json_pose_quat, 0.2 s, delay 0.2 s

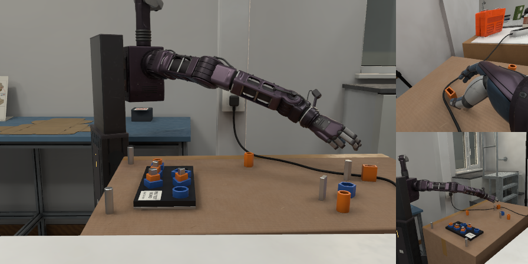R 412 -771 107, 74 -15 -66, -20 -98 1, 47, tips 12 9 105, 20 69 105, 5 69 105, -8 34 55, -18 33 50. Base. Camera -392 -1465 321, 42 89 -19, 90 -43 1
{"arm": {"position": [0.412, -0.771, 0.107], "rotation": [0.045, 0.906, -0.087, 0.412], "gripper": 0.047, "thumb": [0.012, 0.009, 0.105], "index": [0.020, 0.069, 0.105], "middle": [0.005, 0.069, 0.105], "ring": [-0.008, 0.034, 0.055], "little": [-0.018, 0.033, 0.050]}, "base": [0.000, 0.000, 0.000]}

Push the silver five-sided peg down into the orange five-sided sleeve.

{"arm": {"position": [0.408, -0.776, 0.099], "rotation": [0.052, 0.900, -0.108, 0.420]}}
